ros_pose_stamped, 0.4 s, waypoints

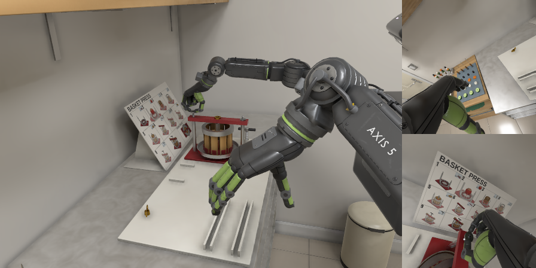R 608 -548 198, 3 7 -100, 89 -45 -1, 9, tips 17 30 107, 18 62 108, 6 46 63, -10 43 56, -22 42 51. L 405 247 318, 0 -1 -100, -100 -1 0, 96, tips 15 12 123, 21 -106 124, 4 -106 125, -13 -107 122, -28 -104 102. Base. Camera 436 693 626, 10 -92 -39, -99 -10 -4
right_pose: {position: {x: 0.6079, y: -0.5477, z: 0.1982}, orientation: {x: -0.850, y: -0.526, z: -0.029, w: 0.021}}
right_gripper: {position: 0.0092}
right_thumb: {thumb_x: 0.0169, thumb_y: 0.0298, thumb_z: 0.1070}
right_index: {index_x: 0.0177, index_y: 0.0624, index_z: 0.1081}
right_middle: {middle_x: 0.0062, middle_y: 0.0455, middle_z: 0.0633}
right_ring: {ring_x: -0.0098, ring_y: 0.0426, ring_z: 0.0558}
right_little: {little_x: -0.0216, little_y: 0.0418, little_z: 0.0510}
left_pose: {position: {x: 0.4046, y: 0.2468, z: 0.3179}, orientation: {x: 0.710, y: -0.704, z: 0.001, w: 0.004}}
left_gripper: {position: 0.0960}
left_thumb: {thumb_x: 0.0151, thumb_y: 0.0120, thumb_z: 0.1231}
left_index: {index_x: 0.0211, index_y: -0.1056, index_z: 0.1242}
left_middle: {middle_x: 0.0040, middle_y: -0.1062, middle_z: 0.1253}
left_ring: {ring_x: -0.0125, ring_y: -0.1069, ring_z: 0.1215}
left_little: {little_x: -0.0281, little_y: -0.1044, little_z: 0.1022}
base: {forward: 0.0000, left: 0.0000, turn_left: 0.000}

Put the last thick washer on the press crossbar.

right_pose: {position: {x: 0.6078, y: -0.5479, z: 0.1833}, orientation: {x: -0.850, y: -0.526, z: -0.029, w: 0.022}}
right_gripper: {position: 0.0000}
right_thumb: {thumb_x: 0.0170, thumb_y: 0.0377, thumb_z: 0.1029}
right_index: {index_x: 0.0192, index_y: 0.0528, index_z: 0.1035}
right_middle: {middle_x: 0.0062, middle_y: 0.0455, middle_z: 0.0632}
right_ring: {ring_x: -0.0099, ring_y: 0.0428, ring_z: 0.0554}
right_little: {little_x: -0.0212, little_y: 0.0418, little_z: 0.0511}
left_pose: {position: {x: 0.4046, y: 0.2464, z: 0.3180}, orientation: {x: 0.710, y: -0.704, z: 0.001, w: 0.004}}
